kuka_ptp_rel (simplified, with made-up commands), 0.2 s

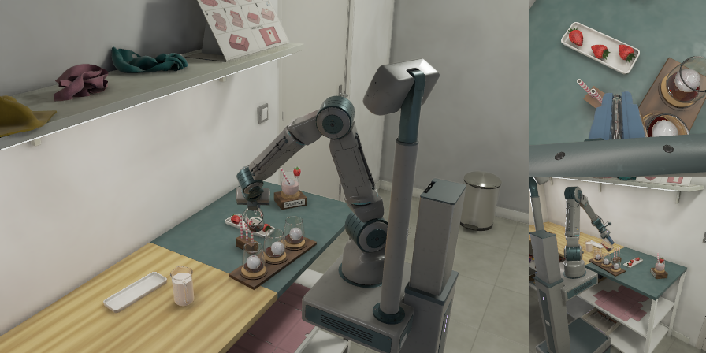R joints -48 13 -32 127 -49 45 -65, 481 0 199, 31 -56 -77, -87 -49 0, 8. Torso joints 529. Base. Camera -399 1248 1015, 51 -76 -42, -84 -55 -2

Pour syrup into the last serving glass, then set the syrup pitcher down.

PTP_REL {A1 2.54, A2 0.18, A3 0.72, A4 -0.71, A5 4.80, A6 -1.72, A7 -5.30}
GRIP(0.0)
